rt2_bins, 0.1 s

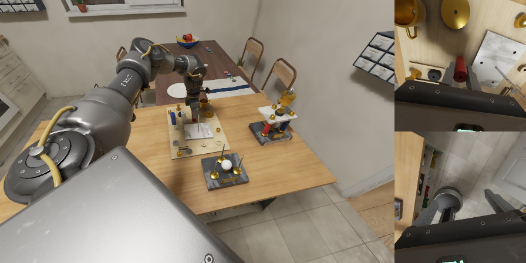R 527 -352 265, 0 0 -100, 0 -100 0, 110. L 594 494 62, 0 0 -100, -61 -79 0, 25. Base. Head 41 48. Camera 110 52 638, 51 44 -74, 65 -76 0

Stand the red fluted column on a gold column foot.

0 128 128 128 128 128 128 0 128 125 142 128 128 128 210 128 128 128 128 128
